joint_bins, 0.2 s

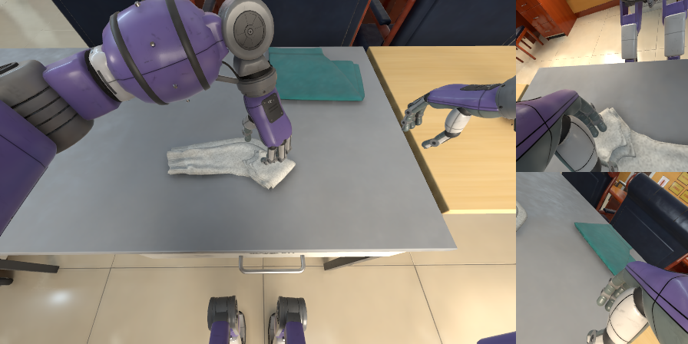R joints 17 112 -7 117 -86 23 -174, 468 -342 852, 0 -1 -100, 91 41 -1, 37, tips 15 21 124, 21 72 125, 4 73 125, -12 72 121. L joints 105 21 -76 96 92 -91 -63, 448 1 829, 21 21 -96, 69 66 29, 45, tips 15 -17 124, 21 -76 125, 4 -77 125, -13 -77 122. Torso joints 328. Base. Head 0 60. Camera 180 0 1191, 50 0 -87, 0 -100 0

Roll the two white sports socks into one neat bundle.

128 128 128 128 128 128 128 98 128 128 128 128 128 128 128 128 128 128 128 128 125 124 131 130 132 130 133 118 128 128 128 128 128 128 128 128 128 128 128 128 128 128 128 128 128 128
